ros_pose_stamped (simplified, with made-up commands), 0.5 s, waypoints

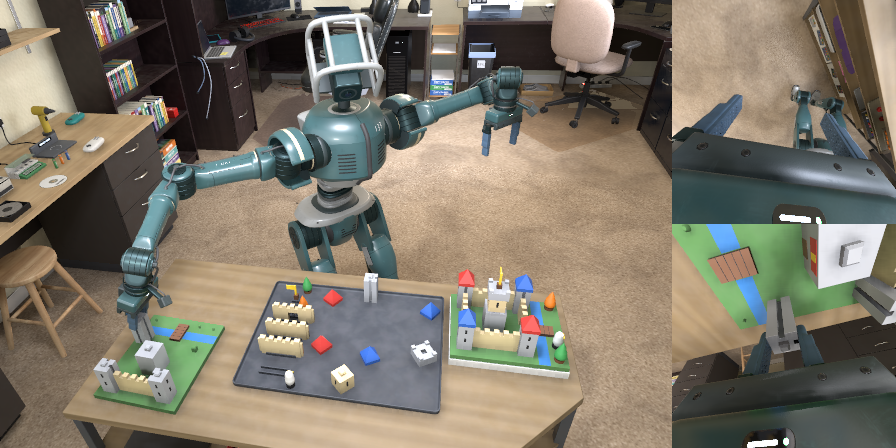R 187 -765 100, -22 -21 -95, 68 -74 1, 35. L 358 342 315, 0 0 -100, 0 -100 0, 110. Base. Camera 1262 -794 1006, -71 42 -57, 54 84 -5
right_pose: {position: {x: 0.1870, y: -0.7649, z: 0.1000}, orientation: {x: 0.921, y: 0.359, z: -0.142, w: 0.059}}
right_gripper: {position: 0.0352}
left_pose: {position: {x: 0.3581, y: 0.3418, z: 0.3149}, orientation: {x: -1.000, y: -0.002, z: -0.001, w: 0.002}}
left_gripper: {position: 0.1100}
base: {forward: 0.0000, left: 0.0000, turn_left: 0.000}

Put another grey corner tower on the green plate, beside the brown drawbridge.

right_pose: {position: {x: 0.1869, y: -0.7654, z: 0.0872}, orientation: {x: 0.921, y: 0.359, z: -0.142, w: 0.058}}
right_gripper: {position: 0.0238}
left_pose: {position: {x: 0.3580, y: 0.3417, z: 0.3152}, orientation: {x: -1.000, y: -0.002, z: -0.001, w: 0.002}}
base: {forward: -0.0001, left: 0.0001, turn_left: 0.000}
